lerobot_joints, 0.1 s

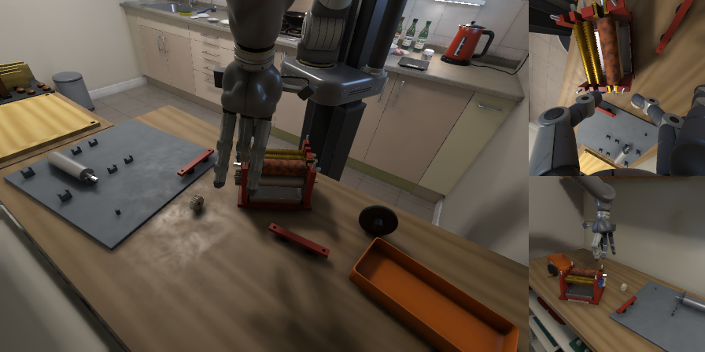R joints -58 36 -31 89 -14 86 -47, 508 299 195, -12 -20 -97, 67 71 -23, 51, tips 0 -38 175, 30 124 157, 0 36 178, -30 123 159. Torso joints 791. Base. Camera 745 682 480, -45 -62 -65, -84 54 7
{"j1.pos": -58.1, "j2.pos": 35.9, "j3.pos": -31.0, "j4.pos": 88.5, "j5.pos": -13.5, "j6.pos": 86.1, "j7.pos": -46.6, "grip.pos": 33, "thumb_x.pos": 0.0, "thumb_y.pos": -37.9, "thumb_z.pos": 175.4, "index_x.pos": 30.3, "index_y.pos": 124.1, "index_z.pos": 157.4, "middle_x.pos": 0.0, "middle_y.pos": 36.3, "middle_z.pos": 178.2, "ring_x.pos": -30.3, "ring_y.pos": 122.7, "ring_z.pos": 158.8, "t1.pos": 791.3, "forward.pos": 0.0, "left.pos": 0.0, "turn_left.pos": 0.0}

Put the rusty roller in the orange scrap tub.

{"j1.pos": -60.4, "j2.pos": 37.4, "j3.pos": -28.0, "j4.pos": 87.5, "j5.pos": -18.2, "j6.pos": 92.8, "j7.pos": -50.6, "grip.pos": 34, "thumb_x.pos": 0.0, "thumb_y.pos": -37.7, "thumb_z.pos": 175.3, "index_x.pos": 30.3, "index_y.pos": 124.4, "index_z.pos": 157.2, "middle_x.pos": 0.0, "middle_y.pos": 36.2, "middle_z.pos": 178.1, "ring_x.pos": -30.3, "ring_y.pos": 124.6, "ring_z.pos": 157.1, "t1.pos": 791.2, "forward.pos": 0.0, "left.pos": 0.0, "turn_left.pos": 0.0}
